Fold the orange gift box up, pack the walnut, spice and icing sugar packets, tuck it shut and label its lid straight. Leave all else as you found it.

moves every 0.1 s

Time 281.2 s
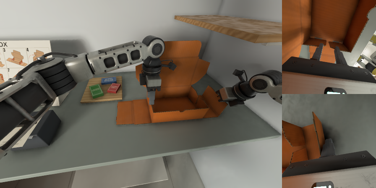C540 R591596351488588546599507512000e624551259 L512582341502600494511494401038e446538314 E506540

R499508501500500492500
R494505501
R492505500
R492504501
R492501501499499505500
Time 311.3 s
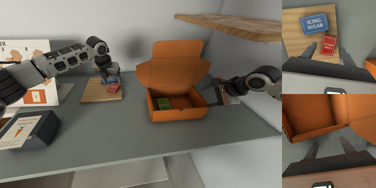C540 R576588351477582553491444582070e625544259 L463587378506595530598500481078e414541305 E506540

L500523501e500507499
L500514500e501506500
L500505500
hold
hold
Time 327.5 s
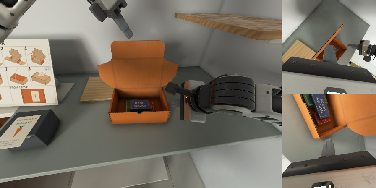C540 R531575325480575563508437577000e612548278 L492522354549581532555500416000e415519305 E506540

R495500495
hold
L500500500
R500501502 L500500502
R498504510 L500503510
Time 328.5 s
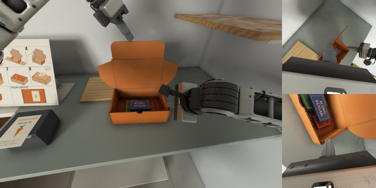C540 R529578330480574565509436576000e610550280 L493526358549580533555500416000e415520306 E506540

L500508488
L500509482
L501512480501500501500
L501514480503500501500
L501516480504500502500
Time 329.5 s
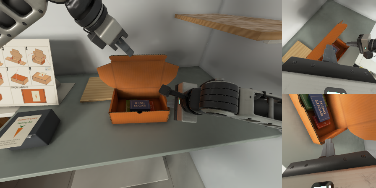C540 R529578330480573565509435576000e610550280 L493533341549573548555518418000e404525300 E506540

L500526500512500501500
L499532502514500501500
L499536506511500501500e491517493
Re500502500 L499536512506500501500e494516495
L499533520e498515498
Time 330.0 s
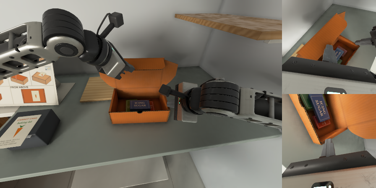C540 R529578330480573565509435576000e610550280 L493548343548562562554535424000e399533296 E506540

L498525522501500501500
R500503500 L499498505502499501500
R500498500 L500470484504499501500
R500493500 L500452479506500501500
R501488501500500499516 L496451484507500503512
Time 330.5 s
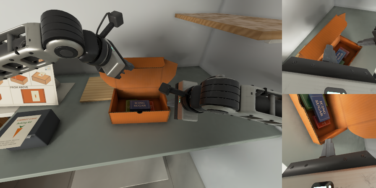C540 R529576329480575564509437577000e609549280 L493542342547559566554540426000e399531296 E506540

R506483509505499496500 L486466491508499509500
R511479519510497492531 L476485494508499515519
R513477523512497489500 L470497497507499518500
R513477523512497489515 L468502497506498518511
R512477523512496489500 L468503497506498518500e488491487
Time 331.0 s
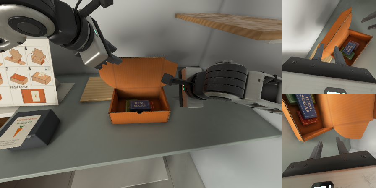C540 R534566338487566574495425566046e610544281 L480534339530559575542562434034e396524292 E506540

R513477523512496489516 L469503497506498518511
R512476522513496490500 L470503499506498518500
R513476523513497490515e504489497 L471504502506499518510
R513476523512497489500 L474506506506500518500
R511477523512497489512 L476507510507501518511
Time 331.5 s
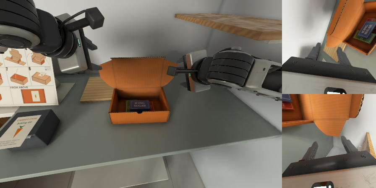C540 R541553351493549587475415546077e612538280 L465536339509557582519580443055e390522286 E506540

R508479529511497491500 L479509514507502518500
R505482536509497493500 L482511518508503518510
R498490541506498495500 L485512522508504517500
R493497541 L486512524507505517510
R493501526 L487512526507505517500
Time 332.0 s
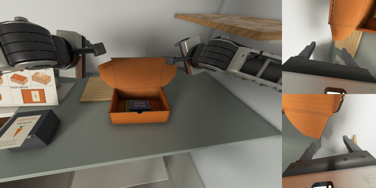C540 R542545370495537593463413533089e607537285 L455541349497546589487588454086e387527283 E506540

R497501509 L489512529507505516503
L498509537506504512500
L505505543504502507500e515501518
L506503529
L503500510
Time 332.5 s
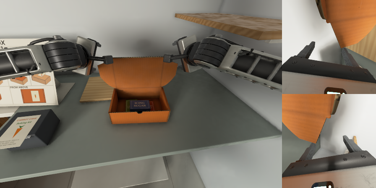C540 R541545372495537593464413533089e606537286 L454545367494538592468587463089e391529288 E506540

L500499500500500500500
hold
hold
R493500503 L506500502
R486500503 L511500503
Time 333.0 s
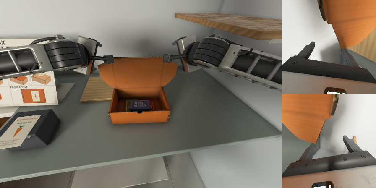C540 R540545373495537593464413533089e605537287 L455545368494538593468587463089e391528289 E506540

R486500495e493496506 L512500496
R491500485 L510500486
R493499478 L509499478
R489500475 L512499476
R483500476 L517499478
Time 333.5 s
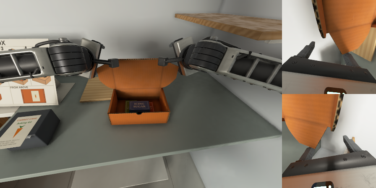C540 R536545365496537593462413533090e605536287 L459545361493538592467586462089e393528291 E506540

R480500479500499502500 L521500482
R479501484 L523500487
R478501488 L524501490
R477502492 L523501494
R478502495499500501497 L521502498e519496514
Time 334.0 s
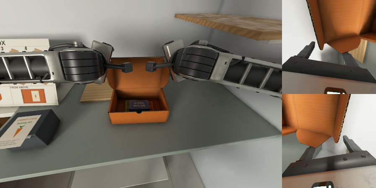C540 R526545357494537593463413532089e598536292 L470545354494538592467587463089e402527298 E506540

R484502499496500500500 L515502502496500499497
R491502502492500500495 L509503503492499499494
R495504504487500500500 L504503504487500499500
R498504504483500500496 L501505504483500498490
R500505504481499499500e492487504 L499505505482500498500e501498501
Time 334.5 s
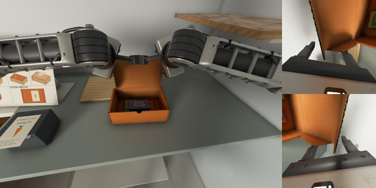C540 R521547358496554584463421548079e592533295 L474547355494554584469579447086e407524301 E506540

R500505504481499500495 L500506504482500498488e502494501
R500506503482500500500 L500506503482500498500e505494502
R499506502483500500500 L500505502483501499500
R500503501489500500500 L500502501489501499500
hold
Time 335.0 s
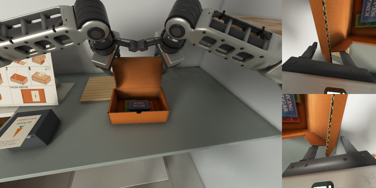C540 R521549360496576564461439570074e587529298 L474550357496577564470560426075e409523302 E506540

R500500500500500500500
hold
hold
R500503494499500500488 L499503495499499500487
R501506489498500500480 L499506489498499500480
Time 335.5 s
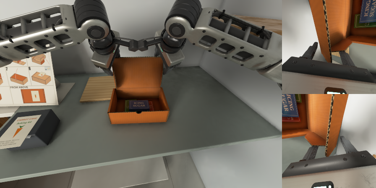C540 R522550359496577564461440570072e587529298 L474550356495577564470560425062e409523302 E506540

R501509485498500501500 L499508484498500499500
R503512484497500500494 L499512483498500499494
R504513484 L498513484498500500500
R505514485499500500494 L496515485498500501494
R505514486 L495514485500500500500
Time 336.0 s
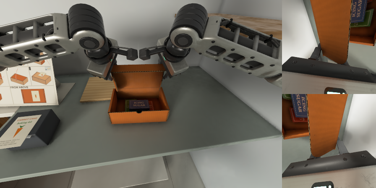C540 R523554351496578562461441571044e592532296 L473554347496578562470558424044e406525301 E506540

R505515486501500500491 L496515485501500500490
R504516485502500500500 L497517485501500500492
R504518485502500500500 L498519485502499500500
R503520486503501500500 L498520485503500500500
R502522487504500500500 L499521486504500500500
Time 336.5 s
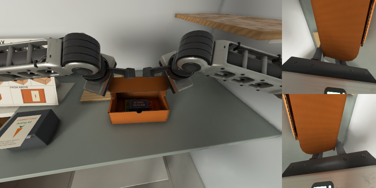C540 R525563342496576565461439569035e597537293 L472563339496576565471561427035e402529299 E506540

R501523489504500501500 L500523489504500500500
R501522493504500501530 L501522492504500501530
R503510502 L498509501
R506497508500501500526 L494493508
R517491507499502502500 L486479507500498498500
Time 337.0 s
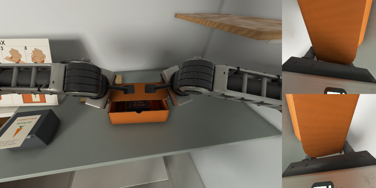C540 R527569341495572570462434565062e600541290 L471569337495572569470565430066e401533298 E506540

R527494501498503505489 L481472501499496496500e483485485
R521500494497506509500 L487470496498494495500
R508504490496508513489 L497472492498492493500
R502506489496508515500e510505489 L501474491498491492500
R501507488496508515490 L502473491498491492500
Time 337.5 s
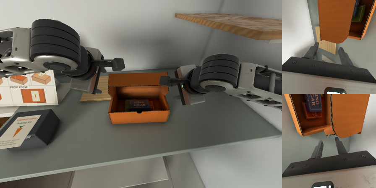C540 R535569338489574566482433572040e609543282 L466554335495574567486566426066e397525294 E506540

R501506488496509515500 L502473491498491492500
R500506488496509514488 L505475491498492493500e505479501
R497507489496507511500 L518480492499493494500e516470506
R494508491498504508492 L532485495499495496500e528467512
R492509494499502504500 L543493499499498498500e538467515
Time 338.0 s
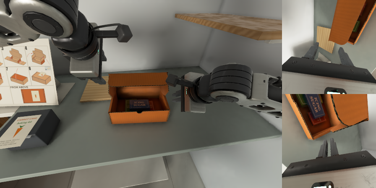C540 R534572332480575563507437577010e612547278 L474542331495577564504564423066e405513298 E506540

R490508494499501501490 L548498501e545474517
R489507495500500500500 L549500501e549483517
R490507496 L547501500e546485512
R494504497 L530501500e529489505
L510500500
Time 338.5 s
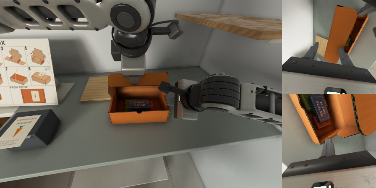C540 R529576329480575563508437577000e609550281 L497541331495577564505564423066e427503304 E506540

hold
hold
hold
hold
R500508501 L504501508
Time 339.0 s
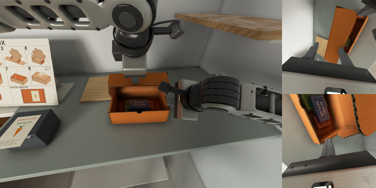C540 R529576329480575563508437577000e609550281 L497541331496577564505564423066e427503304 E506540

R501515502 L509504514500499500500
R501513501 L508512506
L503520494
L501524488
L501524488
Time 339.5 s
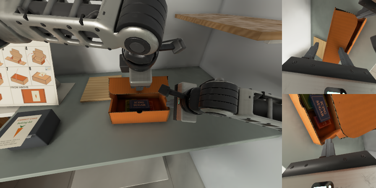C540 R529578330479573565509435576000e610551280 L500550331495577564505564424066e431506307 E506540

R502511501497500499500 L501522491
L501520494
L501519496
L501518497
L500519500
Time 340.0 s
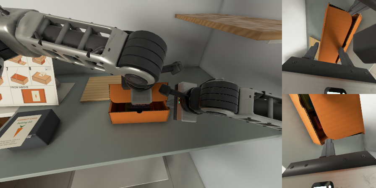C540 R529578330479573565509436576000e610551280 L500560328495577564505564424066e433511309 E506540

L500518503500500500486
L500515504
L500512503500500500490
L500512503
L500513503
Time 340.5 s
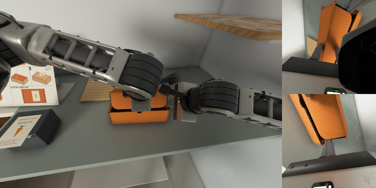C540 R529578330479573565509436576000e610551280 L500567328495576565505565424043e433514311 E506540

L500512501
L500512499
L501512498e503502501
L501512498499500500516
L501514495
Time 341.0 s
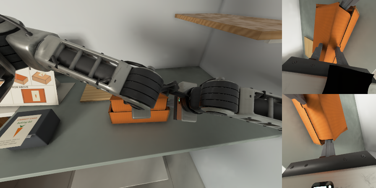C540 R529578330479573565509436576000e610551280 L500572327496577564506564424056e434516311 E506540

R502510501 L501518491499500500523
R502504501 L501520491
R503498501 L501521493
R509495501 L500519495
R516494502 L500516497
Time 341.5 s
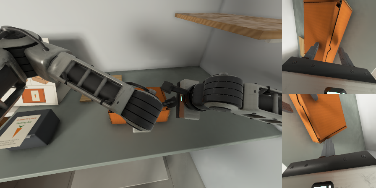C540 R531576330480575563508437577000e610550279 L500582323495577564506564424066e437522312 E506540

R524493502 L500512499
R528492501 L500509500
R519495500 L500505500
R507498501 L500503500
hold
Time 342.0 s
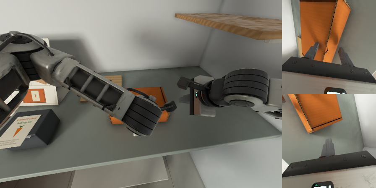C540 R540574331480575563508437577000e618547271 L500585323496576565506565424066e438524313 E506540

hold
R503496506503500493500 L501494494
R506491512506500487500 L501485490499500500494
R506490512506500486500 L498474495500499500500
R506492510504500488500 L493468503501499500487
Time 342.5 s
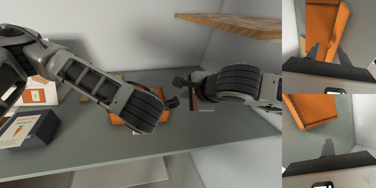C540 R543570335492573568497431573000e615545276 L500577320495576564506565424050e438521312 E506540

R504496506502500493500 L488465515502500500500e479477492
L486466523503500501500
L490479517
L496493506
R500500500
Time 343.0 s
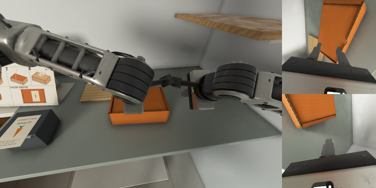C540 R543570336495572569494431572000e614544277 L495566327494574566506567426050e429514309 E506540

hold
hold
B496500508
B489500521
B480499536
R499499499 B473499549
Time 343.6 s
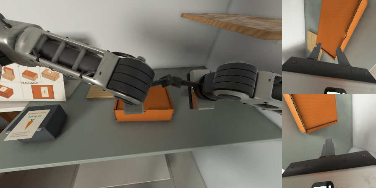C540 R543570336495572569494431572000e614544277 L495566327494574566506567426050e429513309 E506540

R499500500 B468498560
L499500500 B465498568
R499500500 L499500500 B463498572
B462498572
B464497569
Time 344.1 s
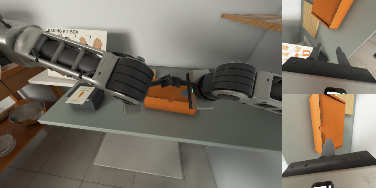C540 R543570336495572569494431572000e614544278 L495566327494574567506567426050e429514309 E506540

B467497563
B472498554
B478499542
R501500500 B486500528
L501500501 B494500513
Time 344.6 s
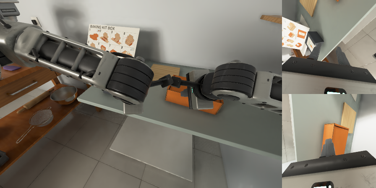C540 R543570336495572569494431572000e614544278 L495566327495574567506567426050e429514309 E506540

R502501500 L502500501
hold
hold
hold
hold
hold
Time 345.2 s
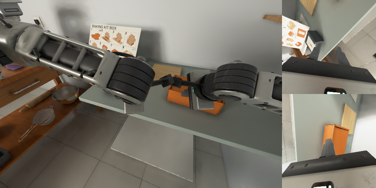C540 R543570336495572569494431572000e614544277 L495566327494574567506567426050e429514309 E506540

R508497508498503501500 L497500518506504499497
R516494517495507502500 L493501536512508498493
R520492521494508503500 L489501542514510497500
R519492521494508503500 L487500541514510496496
R520492520494508502500 L482499538514510497500
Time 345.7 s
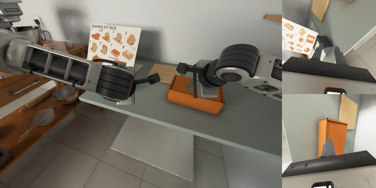C540 R551567344499577563505437577000e614542278 L491566343506561579500579439039e417518306 E506540

R519492520494507502500 L476500535514511497496
R519493520495508502500 L472500530514511497500e456513475
R519493520495508502500 L468500524514510497497e456514470
R520492520495508503500 L466499517515510497500e456518465
R519492519494508503500 L464500509514510497496e458519460
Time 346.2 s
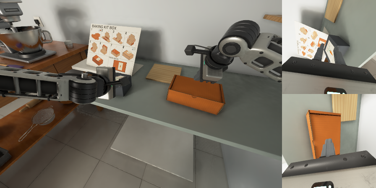C540 R561563355504584554519446582000e612539280 L475566358525538589495593463032e394526291 E506540

R519492519494508502500 L465500499514510497500
R519493520495508502500 L468500491514510497496
R519493520495508502500 L471500484514510497500
R519492520495508502500 L475499480513509497500
R519492519495508502500 L485499486509506498500
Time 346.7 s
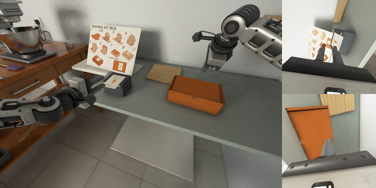C540 R572559366508589544534456583000e606535286 L459567352542513590495599488024e378535267 E506540

R518493518495507502500 L495500495
R511496512497504502500
hold
hold
R501500500
